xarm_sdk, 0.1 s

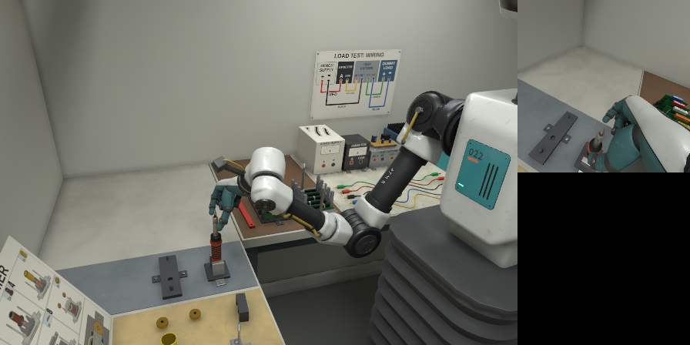R 477 -359 176, 39 1 -92, 3 -100 0, 36, tips 15 11 125, 15 82 125, 6 43 74, -10 40 66, -22 39 60. Base. Camera 679 419 705, -33 -83 -45, -93 36 3
arm.set_servo_cartesian([476.7, -359.1, 175.7, -180.0, -22.7, 1.4])
arm.set_gripper_position(321)
arm.move_thumb(15.2, 11.4, 124.7)
arm.move_index(15.0, 81.8, 125.3)
arm.move_middle(6.1, 43.5, 74.1)
arm.move_ring(-9.9, 40.5, 65.9)
arm.move_little(-21.5, 39.0, 59.6)
base.move(0.0, 0.0, 0.0)

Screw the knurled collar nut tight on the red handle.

arm.set_servo_cartesian([475.3, -360.3, 214.0, -179.9, -22.6, 10.9])
arm.set_gripper_position(323)
arm.move_thumb(15.3, 11.5, 124.7)
arm.move_index(14.9, 82.4, 125.4)
arm.move_middle(6.2, 43.5, 74.2)
arm.move_ring(-9.9, 40.5, 66.1)
arm.move_little(-21.0, 39.2, 58.7)
base.move(0.1, 0.0, 0.0)
